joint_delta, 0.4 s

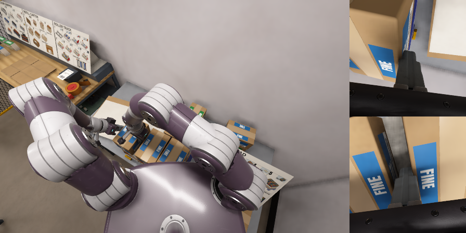R joints -55 46 15 87 2 28 83, 318 187 275, 2 5 -100, 50 87 5, 0. L joints 39 21 51 94 72 33 -140, 382 303 271, 34 -39 -86, 57 81 -14, 0. Torso joints 834. Base. Head 0 58. Camera 11 3 995, 53 0 -85, 0 -100 0

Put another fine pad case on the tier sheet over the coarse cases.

R498479510524489476511500 L502516487493480505520500 B500500500 E499500
